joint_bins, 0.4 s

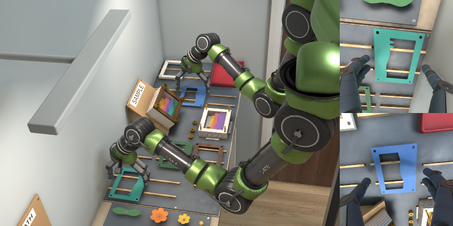R joints 37 11 104 23 -81 146, 501 -480 52, 0 0 -100, -100 -1 0, 113, tips 0 -66 146, 12 64 147, -12 64 147. L joints -21 20 89 -14 -71 -158, 619 44 38, 0 0 -100, 100 1 0, 113, tips 0 65 146, 12 -65 147, -12 -64 147. Torso joints 593. Base. Camera 158 946 1128, 24 -74 -63, -97 -24 -8

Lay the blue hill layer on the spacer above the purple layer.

125 124 126 127 134 128 229 128 128 128 128 128 128 128 128 128 128 128 128 128 128 128 228 128 128 128 128 128 128 128 128 128 128 128 128 128
